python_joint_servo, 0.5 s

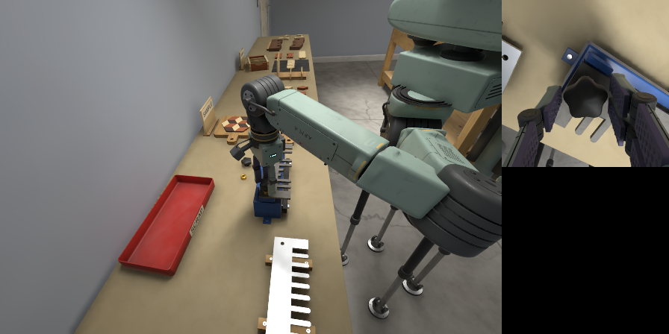R joints -53 103 71 120 70 100 -73, 610 -65 133, 0 0 -100, 3 -100 0, 47. Torso joints 618. Base. Camera 776 344 565, -22 -73 -65, -93 36 -8
arm.servo_j([-0.920, 1.790, 1.238, 2.092, 1.214, 1.741, -1.268])
arm.gripper.move(0.047)
torso.move(0.618)
base.move(0.000, 0.000, 0.000)

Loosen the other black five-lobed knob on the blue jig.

arm.servo_j([-0.926, 1.808, 1.247, 2.091, 1.201, 1.723, -0.151])
